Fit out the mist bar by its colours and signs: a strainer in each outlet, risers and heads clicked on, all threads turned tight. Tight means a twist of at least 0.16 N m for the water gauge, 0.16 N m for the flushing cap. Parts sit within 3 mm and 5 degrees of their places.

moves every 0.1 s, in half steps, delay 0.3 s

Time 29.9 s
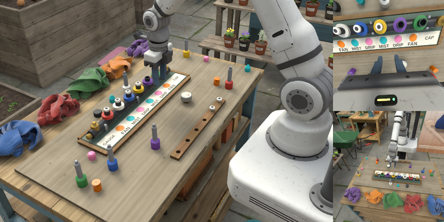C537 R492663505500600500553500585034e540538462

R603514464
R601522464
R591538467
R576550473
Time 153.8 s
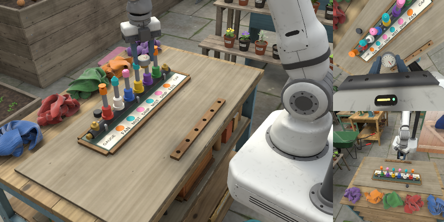C537 R476632486501600500593499536040e548529445

R411508446
R413518446
R421536451
R432552458
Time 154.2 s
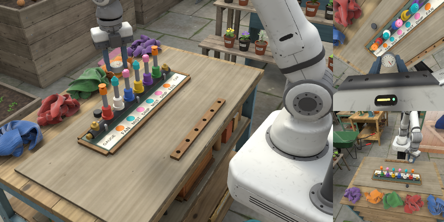C537 R456631474501600500593499536040e537533443

R449572469
R466588479
R483596488
R494594497
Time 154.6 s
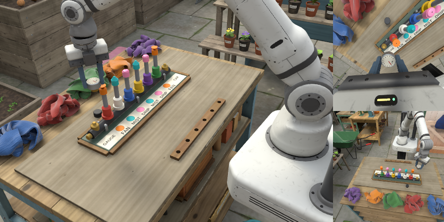C537 R440640464501600500593499536040e523542441

R500576500
R502554500
R502526500
hold
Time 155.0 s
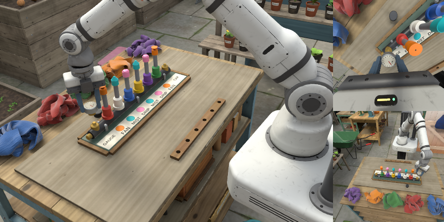C537 R437660461501600500593499536040e514551442

R500498500500502500500
hold
R500498500
hold
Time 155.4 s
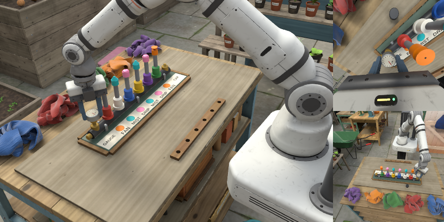C537 R437666461501600500593499536040e511554442

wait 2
R500496500
hold
R502498500
hold
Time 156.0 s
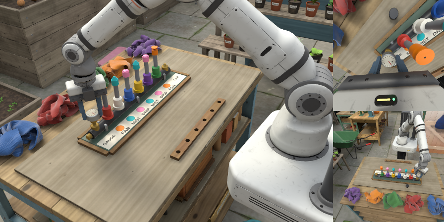C537 R437665461501600500594499535040e511554442

hold
R498508500
R498516502
R498516502
R500512500
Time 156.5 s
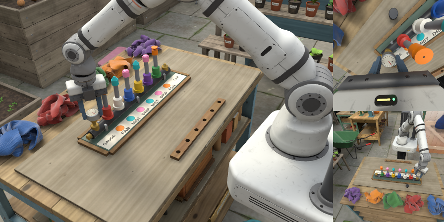C537 R437665461501600500594499535040e511553442

R502508500
R502506500
hold
hold
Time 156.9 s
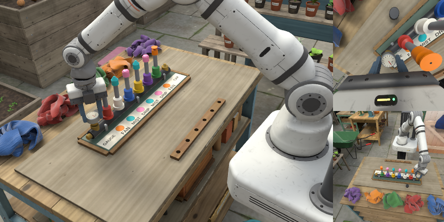C537 R437668462501600500594499535040e510555443

hold
R502502498500506500500
R502502498500540500500
R502502498498576500500
R502502498498594500500
R502502498500598500500
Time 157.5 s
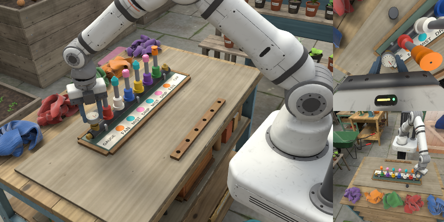C537 R437668462501600500595499530040e510555443

R502502498498598500500
R500502498498598500500
R500502498500598500500
R500502498500598500500
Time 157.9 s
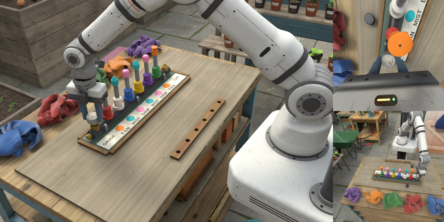C537 R437669462501600500593499463040e510555443

R500502498498598500500
R500502500498584500510
R500502500500516500500
R500502500500444500500
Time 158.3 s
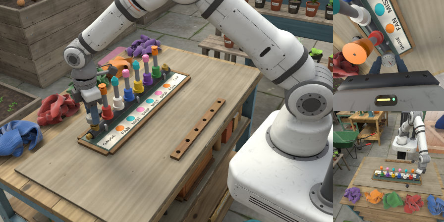C537 R437669462500600500544500410040e510555443

R500500498500410500500
R500498500500402500500
R500500500500402500500
R500500500500402500500
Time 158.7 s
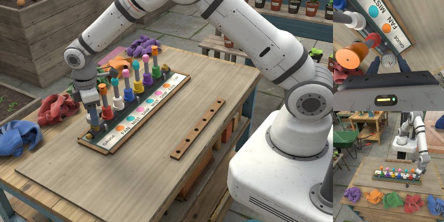C537 R437669462500600500547500412050e510555443

R500500500500402500500
R500498500500402500500
R500498500500404500500
R500500500500416500480
